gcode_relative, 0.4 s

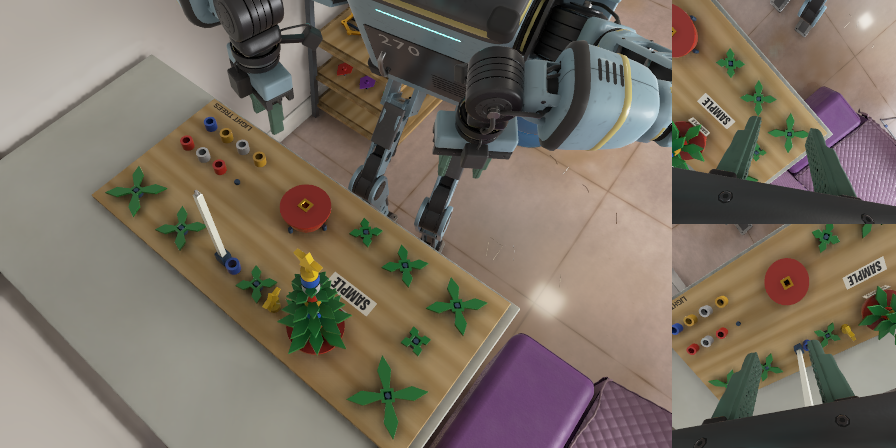R 474 -120 348, 0 0 -100, 42 91 0, 46. L 392 191 319, -10 -6 -99, -43 90 -1, 44. Base. Camera 924 277 1007, -43 -26 -86, -51 86 -1

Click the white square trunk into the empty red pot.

T1 G91 G1 X33.4 Y-14.0 Z-5.5 A0.0 B0.3 C-15.8 S36.4
T2 G91 G1 X42.9 Y15.9 Z-40.2 A-1.8 B3.8 C15.9 S39.9
